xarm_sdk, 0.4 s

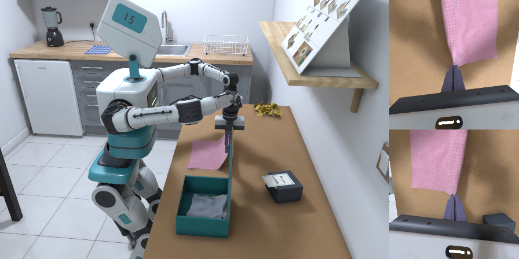R 494 -44 910, 0 0 -100, 100 0 0, 2. L 494 203 910, 0 0 -100, -100 0 0, 2. Base. Camera 456 -1297 1673, -8 88 -47, 100 10 0
right.set_servo_cartesian([493.8, -44.1, 909.7, 179.7, 0.0, 89.8])
right.set_gripper_position(16)
left.set_servo_cartesian([494.3, 202.8, 909.8, -179.8, 0.1, -89.8])
left.set_gripper_position(16)
base.move(0.0, 0.0, 0.0)

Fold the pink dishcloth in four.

right.set_servo_cartesian([467.1, -43.5, 910.5, 180.2, 0.3, 89.8])
right.set_gripper_position(0)
left.set_servo_cartesian([467.0, 203.5, 910.6, -179.9, 0.1, -89.7])
left.set_gripper_position(1)
base.move(-0.1, 0.0, 0.0)
